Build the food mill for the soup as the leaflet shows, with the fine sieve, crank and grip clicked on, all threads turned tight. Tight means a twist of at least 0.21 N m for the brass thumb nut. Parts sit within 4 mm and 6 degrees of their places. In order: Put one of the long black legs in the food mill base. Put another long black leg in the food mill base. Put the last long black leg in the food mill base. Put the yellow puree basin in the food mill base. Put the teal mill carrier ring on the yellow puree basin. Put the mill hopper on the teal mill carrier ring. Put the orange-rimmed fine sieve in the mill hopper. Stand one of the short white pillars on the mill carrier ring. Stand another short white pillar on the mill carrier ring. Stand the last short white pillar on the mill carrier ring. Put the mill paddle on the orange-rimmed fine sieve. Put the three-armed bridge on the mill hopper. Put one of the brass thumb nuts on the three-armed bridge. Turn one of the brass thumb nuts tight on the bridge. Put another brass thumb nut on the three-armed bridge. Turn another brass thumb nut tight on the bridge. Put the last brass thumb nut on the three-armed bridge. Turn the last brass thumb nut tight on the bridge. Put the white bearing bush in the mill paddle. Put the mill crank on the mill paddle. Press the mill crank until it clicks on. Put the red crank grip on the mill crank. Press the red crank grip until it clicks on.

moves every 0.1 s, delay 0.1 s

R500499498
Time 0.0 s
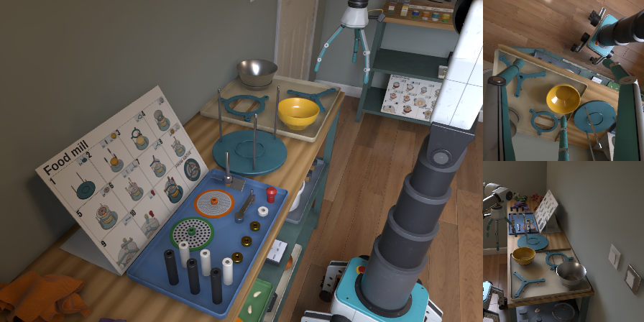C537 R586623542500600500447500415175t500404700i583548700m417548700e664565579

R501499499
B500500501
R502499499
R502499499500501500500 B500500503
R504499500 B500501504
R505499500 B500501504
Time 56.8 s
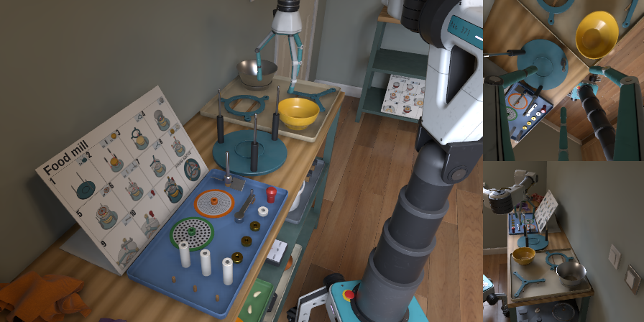C537 R530617510500600499597500477128t500429699i560535699m440535700e591553570

R538512560501490500500t500484500i515508500m485509500e585496499
R537519557501490500500t500484500i514508500m486508500e579497494
R535531553500491499500e570496491
R531540547500492500500t500496500e558496489
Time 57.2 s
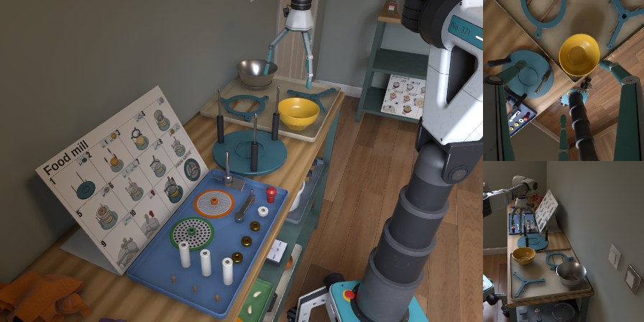C537 R542622529500600500599500488173t500407700i580546699m419546700e617552571

R524549537501494500500e540496491
R518554527501495500500e524497494
R512552517e510500497
R507545510
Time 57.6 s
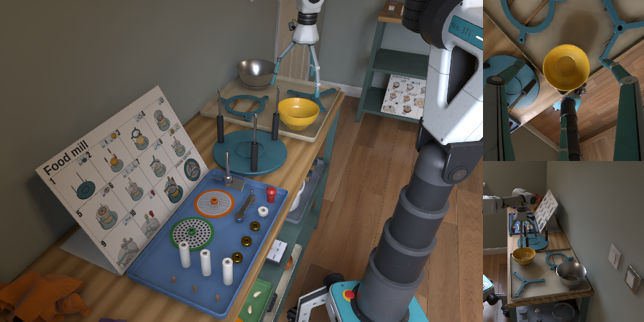C537 R549637541500600500600500495175t500405700i582547700m418547700e632551568

R504535504
R502525501
hold
R501507499
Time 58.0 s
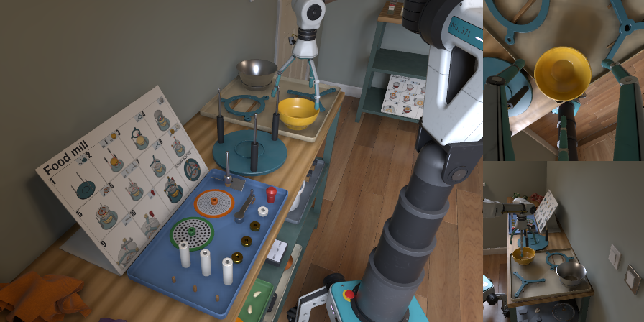C537 R550649543500600500600500496175t500405700i582547700m418547700e632551568

hold
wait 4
R500498499
hold
hold
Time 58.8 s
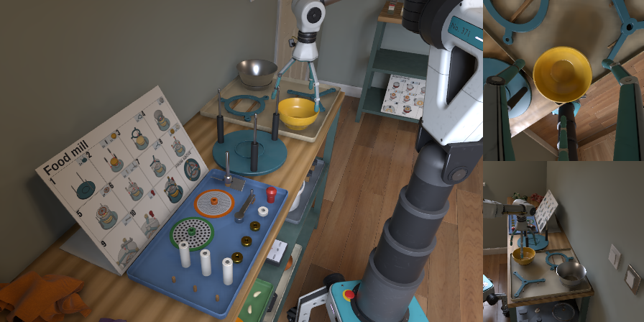C537 R551650543500600500600500496175t500405700i582547700m418547700e631550569

hold
hold
R499499498
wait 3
R500499499
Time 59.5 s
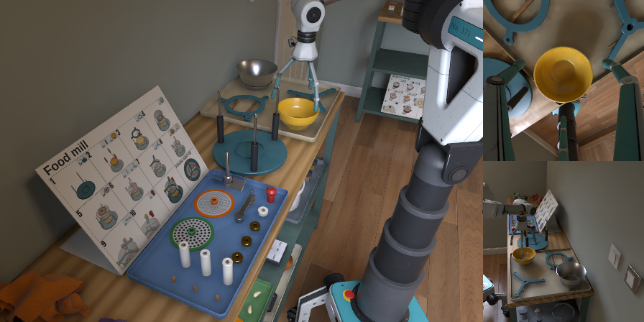C537 R550650543500600500600500496175t500405700i582547700m418547700e631551569

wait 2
R500508499
R500518499
R500528499
R500533499
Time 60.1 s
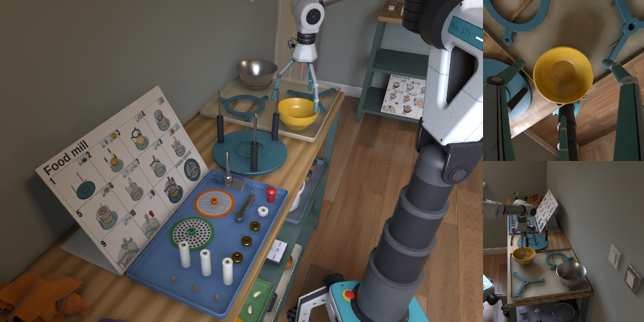C537 R550652543500600500600500495175t500405700i582547700m418547700e630551569

R500529499e490504503
R501523499e491505502
R500513499
hold
